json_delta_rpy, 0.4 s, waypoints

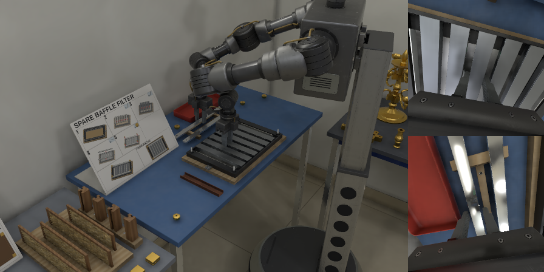R 594 -101 880, 0 0 -100, -96 29 0, 31. L 409 55 891, 0 0 -100, -29 -96 0, 29. Base. Camera -80 1573 1949, 31 -78 -54, -93 -36 -1

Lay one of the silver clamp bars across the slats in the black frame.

{"right": {"position": {"x": 0.4, "y": 0.3, "z": 0.5}, "rotation": {"roll": 0.4, "pitch": 0.1, "yaw": 0.0}, "grip": 0.00}, "left": {"position": {"x": 0.0, "y": 0.0, "z": 0.1}, "rotation": {"roll": 0.1, "pitch": 0.4, "yaw": 0.0}, "grip": 0.40}, "base": {"forward": -0.1, "left": 0.0, "turn_left": 0.0}}
